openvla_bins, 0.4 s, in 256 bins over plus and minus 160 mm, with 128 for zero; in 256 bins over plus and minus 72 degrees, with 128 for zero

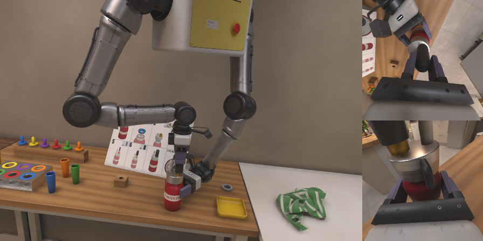R -24 266 924, -71 24 -66, -70 -26 66, 73. L -4 140 873, -8 95 29, 5 29 -95, 30. Base. Camera 606, 7 -95 -29

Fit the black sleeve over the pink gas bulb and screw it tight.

128 128 128 128 128 128 163 128 128 128 125 160 138 52 128 128 128
